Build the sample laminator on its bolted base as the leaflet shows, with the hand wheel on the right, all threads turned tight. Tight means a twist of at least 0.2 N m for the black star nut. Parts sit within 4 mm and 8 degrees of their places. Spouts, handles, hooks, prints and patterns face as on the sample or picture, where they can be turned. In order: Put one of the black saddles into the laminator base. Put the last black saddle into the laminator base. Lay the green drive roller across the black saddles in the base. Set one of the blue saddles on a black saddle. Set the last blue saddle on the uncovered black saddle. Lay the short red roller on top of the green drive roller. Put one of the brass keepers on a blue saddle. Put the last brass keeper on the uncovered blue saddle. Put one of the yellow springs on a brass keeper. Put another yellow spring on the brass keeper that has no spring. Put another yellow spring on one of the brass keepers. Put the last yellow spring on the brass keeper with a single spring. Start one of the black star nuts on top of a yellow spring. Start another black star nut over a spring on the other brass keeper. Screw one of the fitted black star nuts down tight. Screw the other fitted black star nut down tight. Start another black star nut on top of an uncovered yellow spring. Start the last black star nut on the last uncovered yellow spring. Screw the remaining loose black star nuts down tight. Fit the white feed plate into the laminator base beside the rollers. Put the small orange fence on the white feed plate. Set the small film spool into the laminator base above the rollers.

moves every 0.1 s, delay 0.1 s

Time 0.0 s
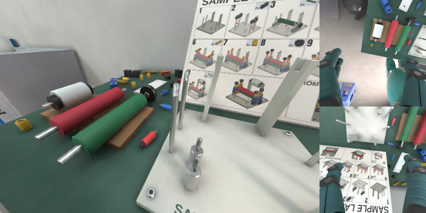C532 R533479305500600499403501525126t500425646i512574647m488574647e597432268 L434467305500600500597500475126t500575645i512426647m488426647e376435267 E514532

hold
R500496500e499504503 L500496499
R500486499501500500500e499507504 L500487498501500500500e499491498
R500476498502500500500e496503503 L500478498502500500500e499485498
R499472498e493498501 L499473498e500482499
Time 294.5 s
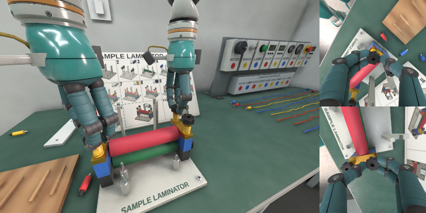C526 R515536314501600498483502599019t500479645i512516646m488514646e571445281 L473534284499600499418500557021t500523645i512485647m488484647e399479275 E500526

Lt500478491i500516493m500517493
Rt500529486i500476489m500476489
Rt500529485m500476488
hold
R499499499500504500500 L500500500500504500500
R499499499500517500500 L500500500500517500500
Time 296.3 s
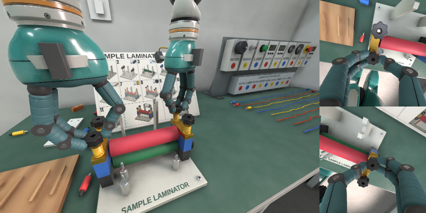C526 R515536314500600498568501573019t500479645i512516646m488515646e568439280 L473535284499600502593501536019t500521645i512486646m488485646e399477275 E500526

L501499499500558500500e498495499
L501499498500558500500
L500500498500558500500
L500500498500558499500
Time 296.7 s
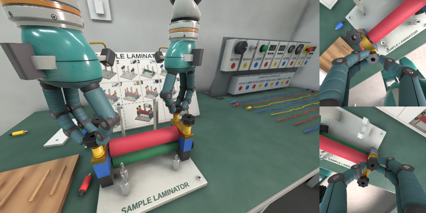C526 R515536314500600498568501573019t500479645i512516646m488515646e568439280 L473535285500600502588501452019t500521645i512485646m488485646e399476274 E500526

L500499498500558500500
L500499498500558500500
L500500499499558500500
L500500499499558500500
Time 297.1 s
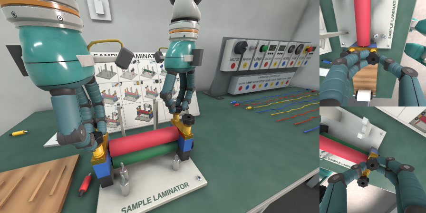C526 R515536314500600498568501573019t500479645i512516646m488515646e568439280 L473535285501600502520502402019t500521644i512485646m488484646e398476274 E500526

L500499499500558500500
L499499499500558500500e500496500
L499500499500557500500
L500500499500551501500
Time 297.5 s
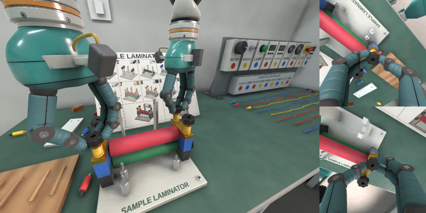C526 R515536314500600498568501573019t500479645i512516646m488515646e568439280 L473535284502600500438501421019t500521644i512485646m488484646e398475274 E500526

L500499499500541501500t500479491i500516493m500518492
L499499499500524500500t500494498i500505498m500506498
L499499500500509500500t500501500i500499500m500499500
L500500500500502500500t500502500i500498500m500498500
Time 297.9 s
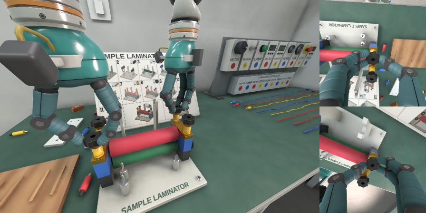C526 R515536314500600498568501573019t500479645i512516646m488515646e568439280 L473535284501600499405500469020t500521645i512485646m488484647e399475274 E500526

Lt500503500i500497500m500497500
Lt500504500i500496500m500495500
Lt500506500i500491500m500491500
R500499500500502501500 L500500500500499500500t500503500i500493500
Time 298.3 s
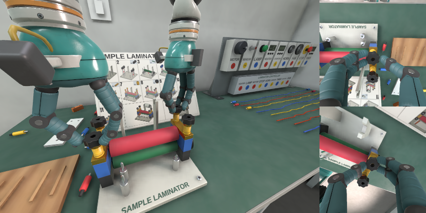C526 R515536314500600498568501573019t500479645i512516646m488515646e568439280 L473535284501600499404500471026t500525645i512481646m488481647e399475274 E500526

R500499500500514500500 L500500500500488500500t500500501m500496500
R500499500500530500500e493490496 L499500500500474500500
R500499500501539500500 L499500500500460500500m500501500
R500499499501539500500 L500500499500451500500
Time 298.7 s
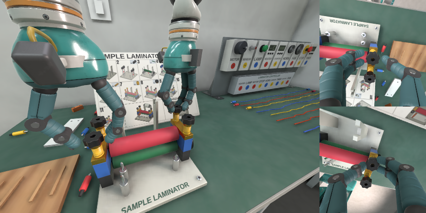C526 R515536314499600499582501557019t500479645i512516646m488515646e567437279 L473535284501600499412500453036t500527646i512475646m488474647e398475274 E500526

R500499499500527500500t500529486m500474487 L500500499500447500500e499498500
R500499500500512500500 L500500500500446500500
L500499500500446500500
L500499500500446500500
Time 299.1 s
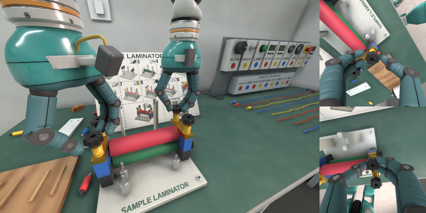C526 R515536314499600500598500522019t500479645i512516646m488515646e564434278 L473535284501600500469501405035t500526646i512474646m488475647e398475274 E500526

L500500500500451500500
R500499500 L500501500500458500500t500497500i500502500m500503500
L500500500500473500500t500494500i500505500m500505500
L500500500500488500500m500505500
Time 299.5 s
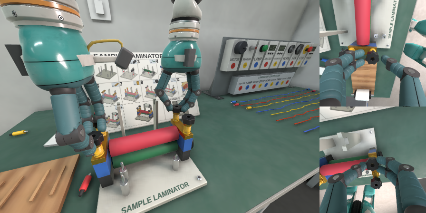C526 R515536314500600500598500522019t500479645i512516646m488515646e564434278 L473535284501600501540501408034t500526646i512475646m488475647e398476274 E500526

Lt500494500i500505500m500505500
Lt500499500i500505500m500505500
L500500500i500505500m500505500
Lt500500499i500499500m500505500
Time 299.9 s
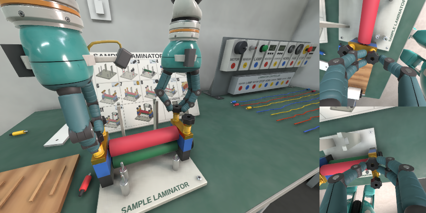C526 R515536314500600500598500522019t500479645i512516646m488515646e564434278 L473535284500600501549501413024t500521646i512480647m488481647e398476274 E500526

L500500500500501500500t500488496i500506498m500507498
R500499500500508500500 L500500500500515500500t500476490i500515494m500515494e499496499
R500499500500516500500 L500500500500533500500t500471487i500520492m500519491
R500499500500520500500 L500500500500542500500t500477490i500516494m500516493
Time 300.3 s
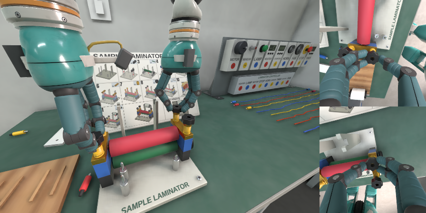C526 R515536314500600500599500515019t500479645i512516646m488515646e564434278 L473535284500600501535501406020t500519645i512482646m488483647e398476274 E500526

R500499500500521500500 L500500500500542500500t500474488i500519493m500518492
R500499500500515500500 L501499500500529499500t500472486i500522491m500521491
L501499500500512499500t500469484i500524490m500523490
L501499500500503500500
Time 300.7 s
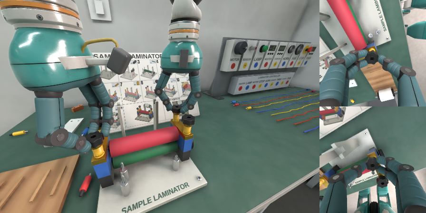C526 R515536314500600501600500493019t500479645i512515646m488515646e562433277 L473535284501600500486501401019t500518645i512482646m488484646e398476274 E500526

Lt500470484
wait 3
R501499501
hold
hold
Rt500518493i500485494m500484493 L501499500500509500500
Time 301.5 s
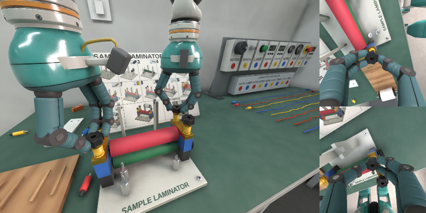C526 R515536314500600501600500493019t500479645i512515646m488515646e562433277 L473535284501600500486501401018t500518645i512482646m488484646e398476274 E500526

Rt500503499i500497499m500497499 L501499500500517500500
Rt500499500i500501500m500501500 L501499500500520500500
Rt500498500i500503500m500502500 L502499500500519500500
Rt500497500i500504500m500502500 L502499500500513500500
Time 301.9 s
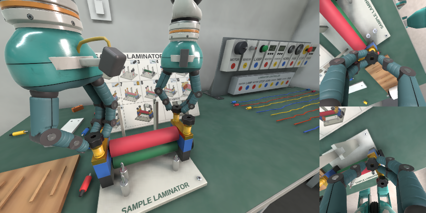C526 R515536314500600501600500492023t500477645i512516647m488517647e562433277 L473535284501600500464501407018t500518645i512482646m488484646e398476274 E500526

Rt500495500i500508500m500507500
Rt500495500i500508500m500508499
Rt500498500i500506500m500506500
Rt500501500
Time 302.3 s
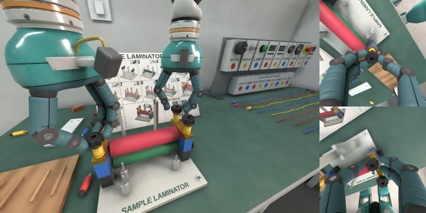C526 R515536314500600501600500492034t500472645i512524647m488524647e562433277 L473535284501600500457500410018t500518645i512482646m488484646e398476274 E500526

Rm500501500
hold
hold
R501500499
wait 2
R500500500
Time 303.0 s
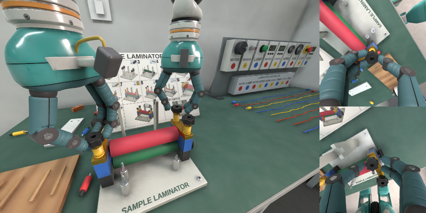C526 R515536314500600501600500492035t500474645i512525647m488525647e562433277 L473535284501600500457500410018t500518645i512482646m488484646e398476274 E500526

R500500501500494501500 L502499500499506500500
R500500501500481501500e504503502 L501499500499515500500
R501500501500469500500 L501499499500521500500
R500500501500460500500 L501499499500522500500
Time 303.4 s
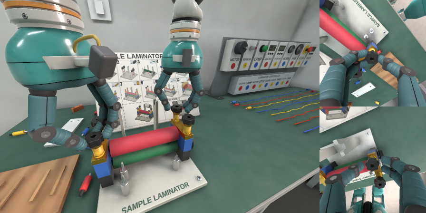C526 R515536314499600500599501511035t500474645i512525647m488525647e563433277 L473535284500600499446500416018t500518645i512482646m488484646e398475274 E500526

R500499501500455500500 L501499499500518500500
R500500500500453500500e509511504 L501499499500510500500
R500500500500456500500
R500499499499461500500
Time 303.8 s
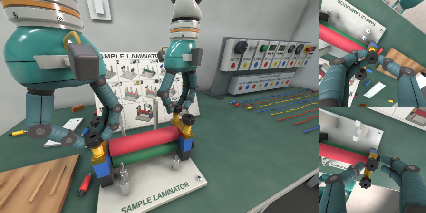C526 R515536314499600499572501570035t500474645i512525647m488525647e568438279 L472535284500600500431500428018t500518645i512481646m488484646e398476274 E500526

R501500499499472500500t500504500i500495500m500495500
R500500500500486500500
R500500500t500504500i500495500m500495500
Rt500499500i500495500m500495500
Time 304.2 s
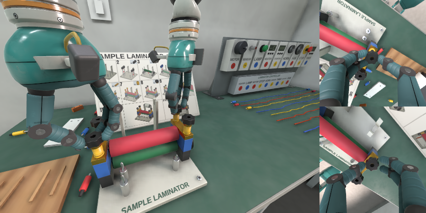C526 R515536314500600498544502590029t500476645i512522647m488522647e570441280 L472535284500600500431500427018t500518645i512481646m488484646e398476274 E500526

Rt500499500i500495500m500495500
Ri500495500m500495500 Lt500471485i500525489m500523489
Ri500495500m500495500
R500500500500505500500i500499500m500495500 L501499499500506500500
R500500499500512500500t500506498i500496498m500496498e496494498 L501499499500514500500
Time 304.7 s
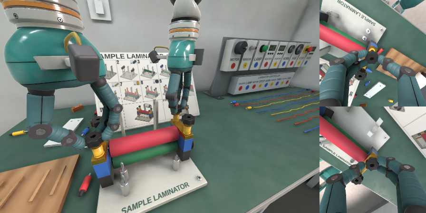C526 R515536314500600498544502590024t500475645i512517647m488516647e570441280 L472535284500600500431500427018t500518645i512481646m488484646e398476274 E500526

R500500499500518500500t500518494i500487495m500488495 L501499499499520500500
R500500499500520500500t500529487i500479490m500480490 L501499499499522500500
R500500499500516500500t500530486i500477490m500476489 L501499499500518500500
Ri500477490m500476489
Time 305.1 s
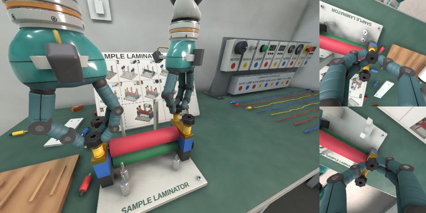C526 R515536314499600499564501577020t500478645i512515646m488515646e569439280 L472535285500600499417500445018t500518645i512481646m488484646e398476274 E500526

Ri500477490
hold
hold
R500499499500509500500 Lt500484494i500513496m500511496
R500499499500518500500 Lt500501500i500501500m500501500
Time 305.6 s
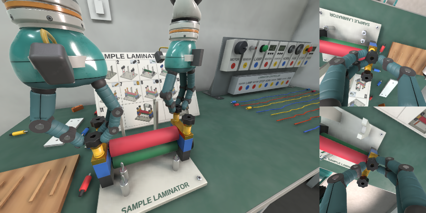C526 R515536314500600499568501573019t500479645i512514646m488515646e568439280 L472535285500600499413500450018t500518645i512481646m488484646e398476274 E500526

R500499499500521500500 Lt500501500i500499500m500499500
R501499500500520500500 Lt500502500i500497500m500498500
R501500499500513500500e496495498 Lt500503500i500497500m500496500
Rt500529486i500480491m500474488 Lt500505500i500495500m500492500
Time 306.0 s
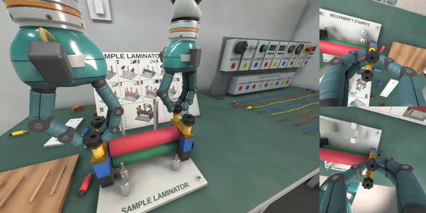C526 R515536314499600500585501553018t500479645i512513646m488516646e567438279 L473535285500600499413500451023t500521646i512479647m488483647e399475274 E500526

L500500498500501500500t500505500m500492500
Li500498500
Rt500522490i500485493m500480491 L500500500m500498500
Rt500508498i500495498m500493498
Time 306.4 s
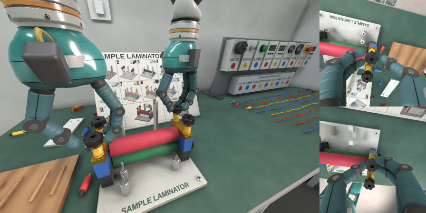C526 R514536314499600500587501550018t500479645i512512646m488516646e566437279 L473535284500600499412500453034t500526646i512475647m488475647e398476274 E500526

Rt500499500i500501500m500501500
Rt500498500i500502500m500502500
Rt500497500i500503500m500502500
Rt500496500i500504500m500503500
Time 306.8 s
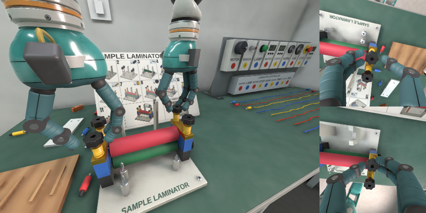C526 R514536315499600500587501549023t500476645i512514646m488519647e566437279 L473535284500600499412500453035t500527646i512475647m488474647e399476274 E500526

Rt500495500i500512500m500507499
Rt500497500i500513500
Rt500501500i500513500m500504500
Rt500502500i500504500
